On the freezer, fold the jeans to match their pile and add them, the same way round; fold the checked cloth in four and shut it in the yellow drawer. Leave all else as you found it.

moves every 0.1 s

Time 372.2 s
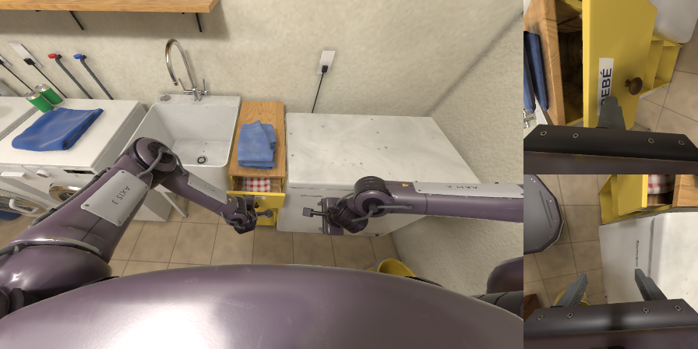C556 R556658309501594534503466594077e623558274 L488691344503568574496574432000e439578308 E500556

L500499527e493504498
L500499526e493506497
L500499523e494507497
L500499521e495507497
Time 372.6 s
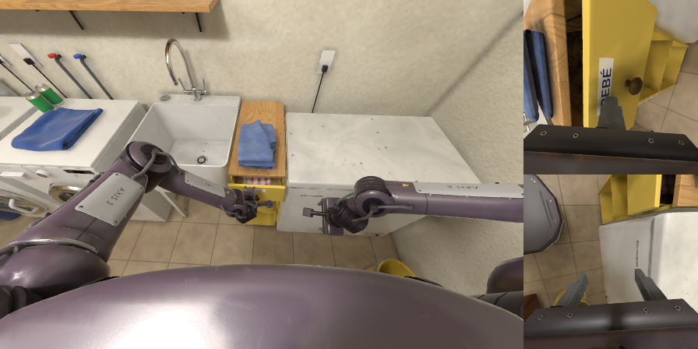C556 R556658309500594534503466594077e623558274 L489690353503568574496574433000e436579307 E500556

L500499518e496506497
L500499515e498505497
L499499509
hold
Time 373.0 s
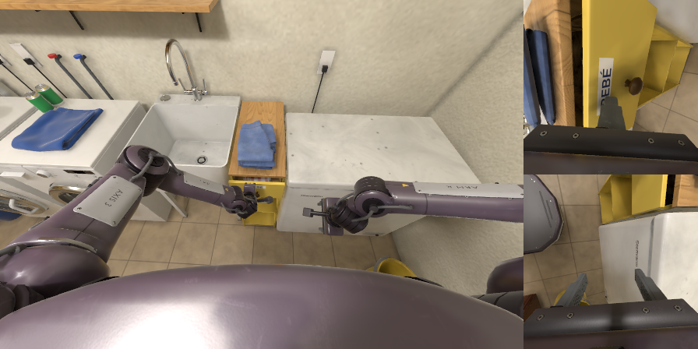C556 R556658309501594534503466594077e623558274 L489691357503568574496574433000e434581306 E500556

hold
L499499507
L499499511e499505498
L500499513e498506497
L499499513e499506498
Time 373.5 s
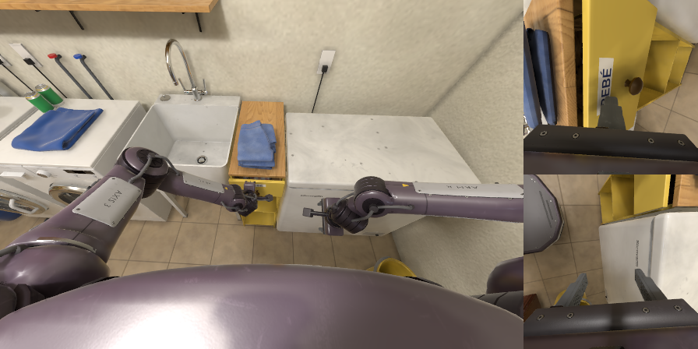C556 R556658309500594534503466594077e623558274 L489691359503568574497574433000e434582305 E500556

L499499511e499505498
L499499510e500505498
L499499510e499505497
L499499510e499506497
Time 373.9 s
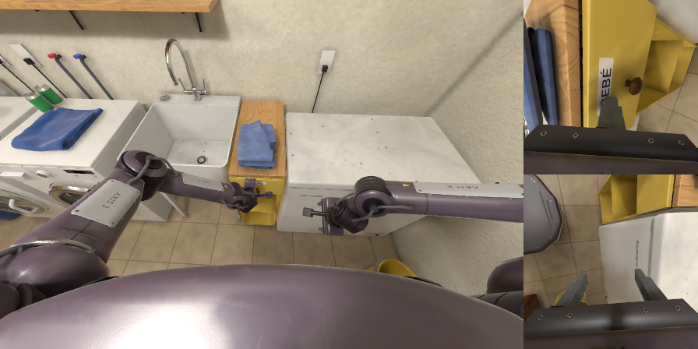C556 R556658309500594534503466594077e623558274 L489691362503568574496574433000e432584304 E500556

L499499508
L499499507
hold
hold
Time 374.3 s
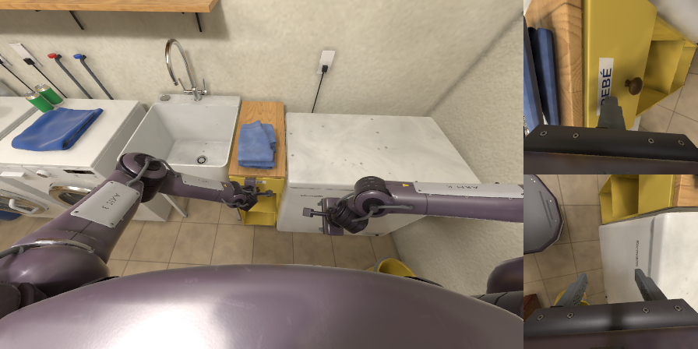C556 R556658309500594534503466594077e623558274 L489691364503568574496574433000e432585304 E500556

L499499506
L499499507
L499499509
L499499510
hold
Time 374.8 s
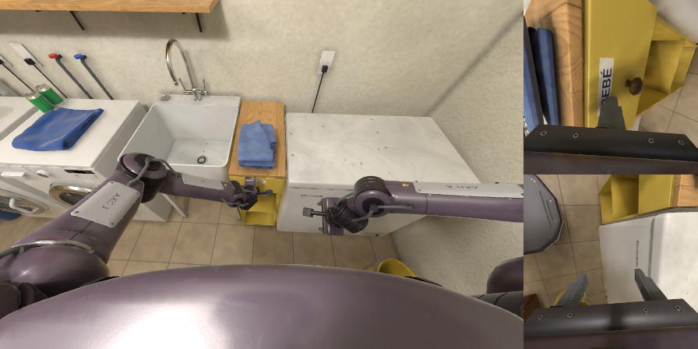C556 R556658309501594534503466594077e623558275 L489691365503568573496573432000e432585304 E500556

hold
L499499500
L498499490
L495494477
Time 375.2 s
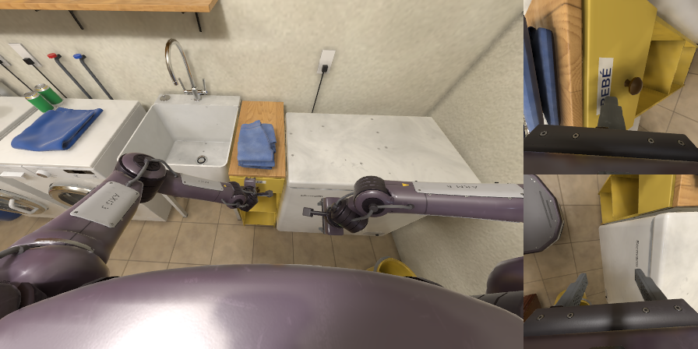C556 R556658309500594534503466594077e623558274 L489691362503567574497574433000e431585303 E500556

L491488466
L487484465e481486501
L486484469499500500500e483486501
L491489482
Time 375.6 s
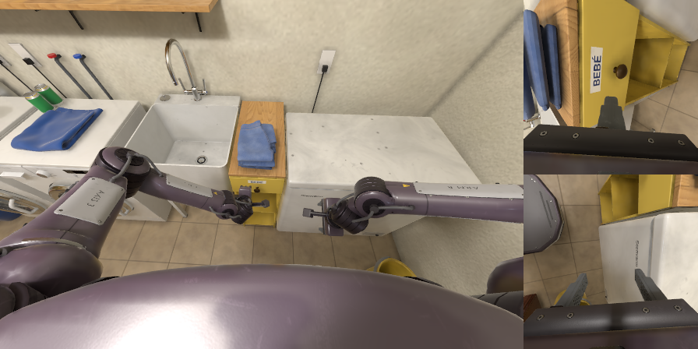C556 R556658309500594534503466594077e623558274 L485685349503568574497574432000e424579304 E500556

hold
hold
hold
L491491487496500499540
